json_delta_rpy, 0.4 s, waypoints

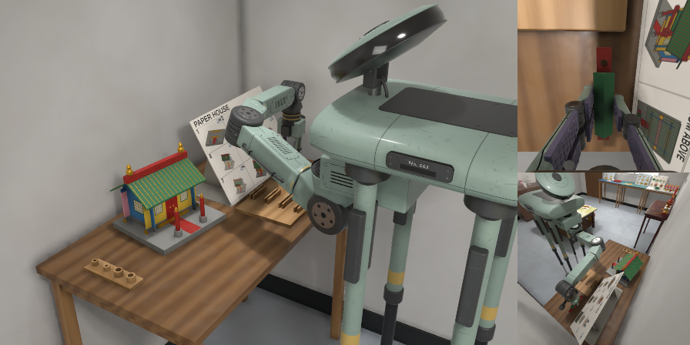R 625 -438 68, 1 0 -100, 100 5 1, 23. Base. Camera -272 1043 893, 51 -73 -45, -82 -57 -1

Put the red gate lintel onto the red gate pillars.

{"arm": {"position": {"x": 13.2, "y": 146.7, "z": 45.9}, "rotation": {"roll": -0.3, "pitch": 0.4, "yaw": -2.7}, "grip": 0.17}, "base": {"forward": -0.1, "left": 0.1, "turn_left": 0.0}}
